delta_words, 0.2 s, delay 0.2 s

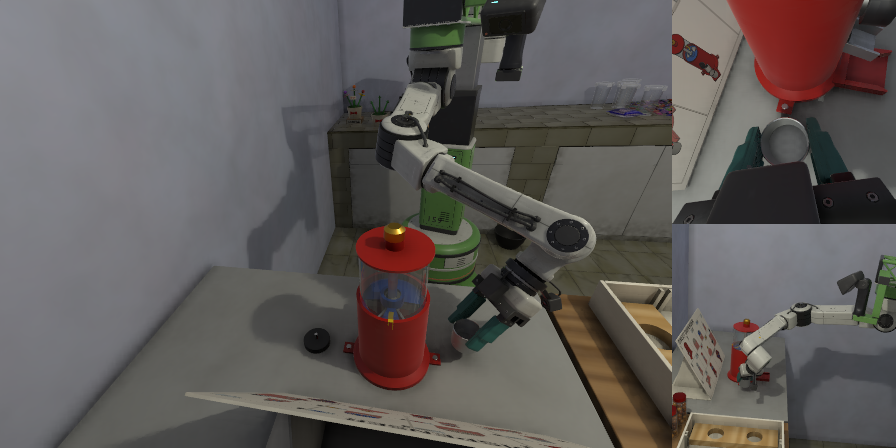R 205 468 375, -63 77 -14, -21 1 98, 49. Base. Camera 536, -4 51 86, 100 7 0

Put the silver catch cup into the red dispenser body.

R left 14 up 20 away 78 tipaway 1 ccw 28 close 10 B500500500
